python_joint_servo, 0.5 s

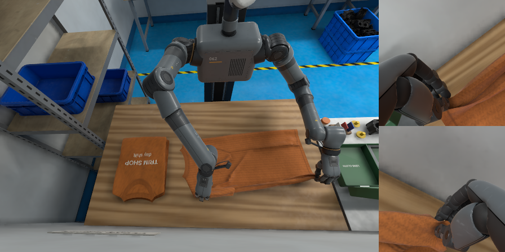R joints 106 38 -125 78 -109 41 -86, 672 -112 93, 8 -2 -100, 97 -25 8, 0, tips 16 44 121, 24 57 124, 6 57 125, -13 51 121. L joints 1 42 1 105 34 -53 12, 591 422 76, 21 -1 -98, -98 -1 -21, 0, tips 18 -45 120, 24 -58 125, 6 -57 124, -13 -51 121. Torso joints 617. Base. Camera 782 -119 957, -48 -8 -87, -2 100 -8
right.servo_j([1.844, 0.659, -2.180, 1.354, -1.895, 0.720, -1.503])
right.gripper.move(0.000)
right.move_thumb(0.016, 0.044, 0.121)
right.move_index(0.024, 0.057, 0.124)
right.move_middle(0.006, 0.057, 0.125)
right.move_ring(-0.013, 0.051, 0.121)
left.servo_j([0.011, 0.729, 0.013, 1.826, 0.598, -0.929, 0.211])
left.gripper.move(0.000)
left.move_thumb(0.018, -0.045, 0.120)
left.move_index(0.024, -0.058, 0.125)
left.move_middle(0.006, -0.057, 0.124)
left.move_ring(-0.013, -0.051, 0.121)
torso.move(0.617)
base.move(0.000, 0.000, 0.000)

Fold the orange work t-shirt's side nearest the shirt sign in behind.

right.servo_j([1.692, 0.575, -2.136, 1.093, -1.771, 0.692, -1.683])
right.move_thumb(0.023, 0.076, 0.102)
right.move_index(0.022, 0.035, 0.113)
right.move_middle(0.006, 0.043, 0.118)
right.move_ring(-0.013, 0.050, 0.121)
left.servo_j([0.058, 0.734, -0.010, 1.778, 0.608, -0.950, 0.209])
left.move_thumb(0.022, -0.074, 0.103)
left.move_index(0.023, -0.033, 0.113)
left.move_middle(0.006, -0.045, 0.118)
